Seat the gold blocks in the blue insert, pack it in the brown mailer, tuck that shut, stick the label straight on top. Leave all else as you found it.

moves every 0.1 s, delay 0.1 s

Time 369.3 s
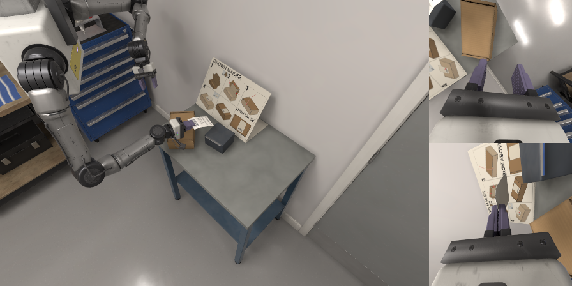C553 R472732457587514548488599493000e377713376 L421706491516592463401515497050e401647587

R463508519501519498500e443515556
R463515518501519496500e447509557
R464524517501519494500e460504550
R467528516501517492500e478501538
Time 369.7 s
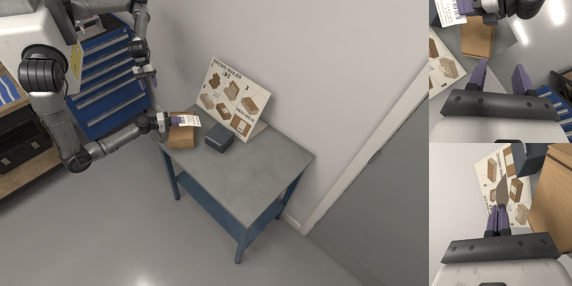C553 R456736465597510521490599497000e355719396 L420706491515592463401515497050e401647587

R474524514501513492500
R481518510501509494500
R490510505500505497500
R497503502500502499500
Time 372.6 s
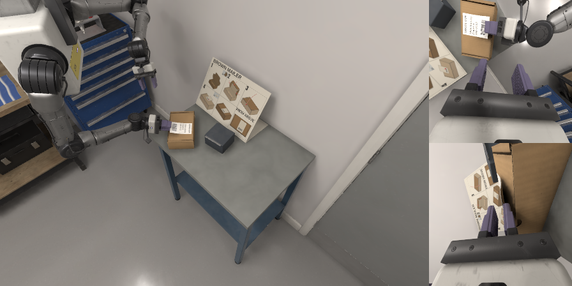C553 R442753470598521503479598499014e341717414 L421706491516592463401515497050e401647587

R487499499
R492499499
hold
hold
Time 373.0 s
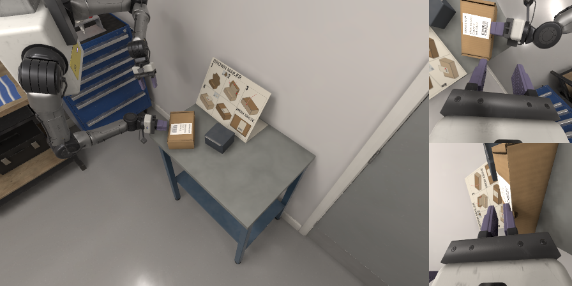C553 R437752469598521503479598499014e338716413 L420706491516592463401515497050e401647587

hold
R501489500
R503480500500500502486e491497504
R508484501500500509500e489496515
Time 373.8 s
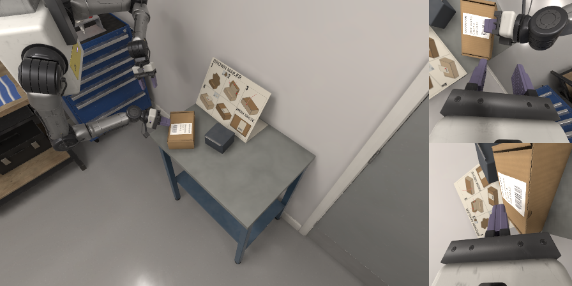C553 R443747470591542503458591499000e334715421 L421706492516592463401515497050e401647587

R517505501500500520500
R516505501500499520500
R517505500499499519500
R523507501499500518500
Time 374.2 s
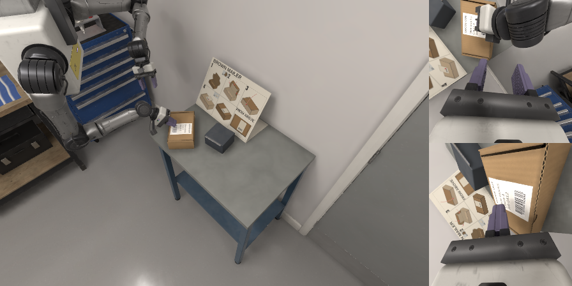C553 R450749470575566503434575498000e345717424 L421706491516592463401515497050e401647587

R530510502500500516500
R534513502500500510500
R532514500500500504500
R519514500
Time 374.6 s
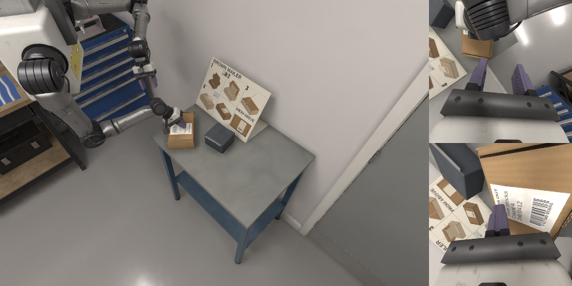C553 R463754471562579502422562497000e362719428 L421706491516592463401516497050e401647587

R507511500
R500507500
R498503499
R494497499
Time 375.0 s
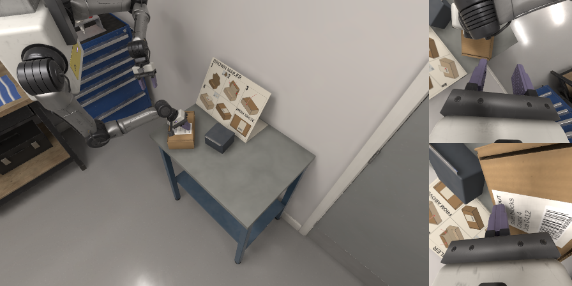C553 R466757471562579502421562497000e367719428 L421706491516592463401515497050e401647587

R488493499
R479494500
R474500500
R481506500
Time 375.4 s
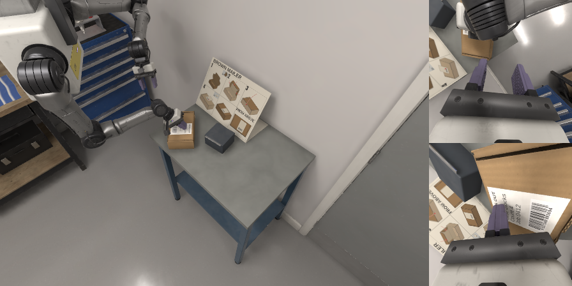C553 R460755470562579502421562497000e363719428 L421706491516592463401515497050e401647587

R493508500
R501505500
R500501500
R494496499
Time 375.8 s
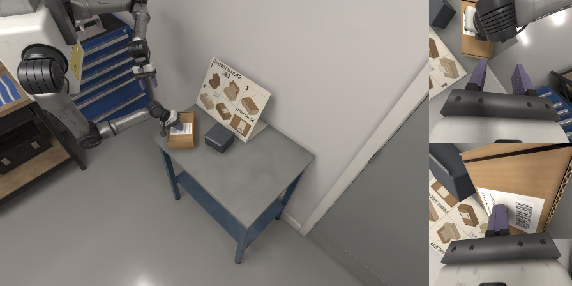C553 R457757470562579502421562497000e358719427 L421706491516592463401515497050e401647587

R488492499
R480494500
R475500500
R481506500
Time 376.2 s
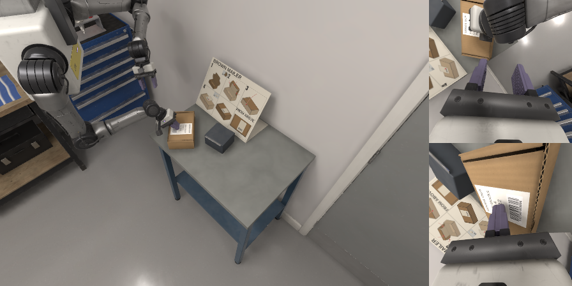C553 R450755470562579502421562497000e354718426 L421706491516592463401515497050e401647587

R493508499
R500506500
R501502500
hold
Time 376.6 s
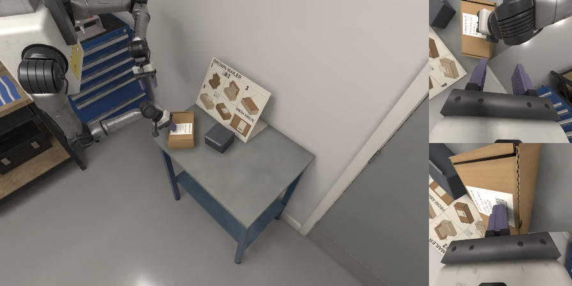C553 R447758470562579502421562497000e350718425 L421706491516592463401515497050e401647587

hold
R499492500500500500540
R497482499500500500540
R492471494500500500540
R487465488500500500540
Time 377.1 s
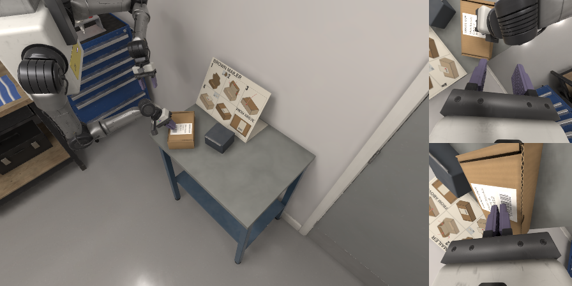C553 R446752469562579502421562497007e349718425 L421706491516592463401515497050e401647587

R483465480500500500538e480497492
R481467474
R481469471
R482471473
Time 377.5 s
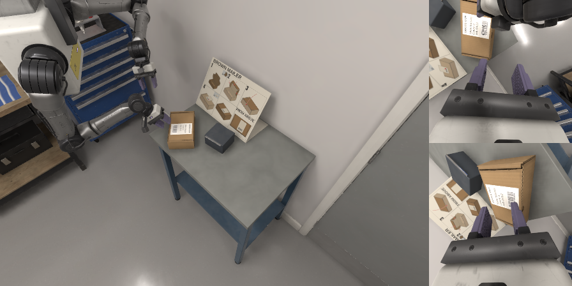C553 R439738460562579503421562497043e341717421 L421706491516592463401515497050e401647587

R486476478
R490483485
R495492492
R499497497
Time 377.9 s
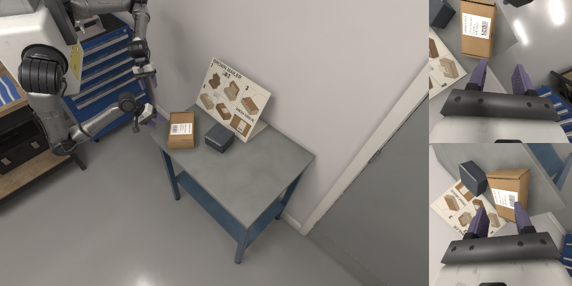C553 R433728452562579503421562497050e336716415 L421706491516592463401515497050e401647587

hold
hold
hold
hold
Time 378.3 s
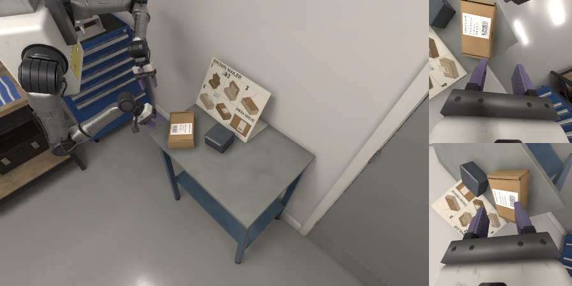C553 R433728452562579502421562497050e335716415 L421706491516592463401515497050e401647587

hold
hold
hold
hold
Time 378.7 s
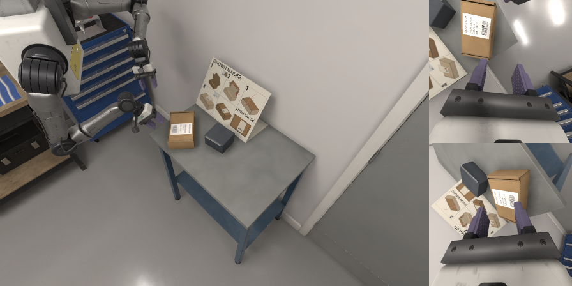C553 R433728452562579502421562497050e335716415 L421706491516592463401515497050e401647587

hold
hold
hold
hold
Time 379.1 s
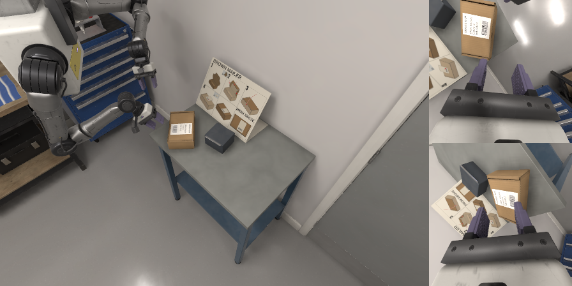C553 R433728452562579502421562497050e335716415 L421706491516592463401515497050e401647587

done
